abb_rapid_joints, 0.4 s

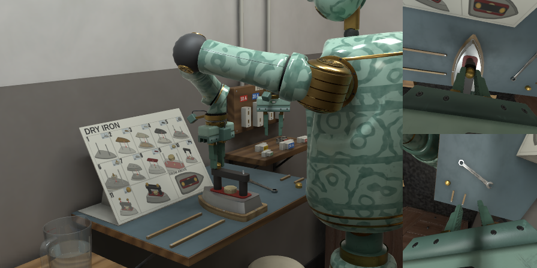R joints 84 62 -79 129 124 -114 -5, 364 -251 182, 0 1 -100, 94 33 0, 35. L joints 112 13 -121 100 -97 72 -135, 428 40 135, -1 0 -100, -25 -97 0, 20. Torso joints 373. Base. Camera -249 1285 525, 49 -84 -21, -87 -50 -3
T_ROB_R: MoveAbsJ [83.7,62.2,-79.3,129.0,124.0,-113.9,-5.3], vmax, fine, tool0;
T_ROB_R: g_MoveTo 35.3;
T_ROB_L: MoveAbsJ [111.8,12.9,-121.0,100.3,-96.9,72.1,-135.1], vmax, fine, tool0;
T_ROB_L: g_MoveTo 20.5;
Set_torso [373.4];
Set_base [0.0,0.0,0.0];

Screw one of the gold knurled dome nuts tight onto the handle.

T_ROB_R: MoveAbsJ [83.7,62.2,-79.3,129.1,124.0,-113.9,-5.2], vmax, fine, tool0;
T_ROB_L: MoveAbsJ [112.2,12.7,-121.3,100.4,-96.4,71.7,-149.3], vmax, fine, tool0;
T_ROB_L: g_MoveTo 15.6;
Set_base [-0.1,0.1,0.0];
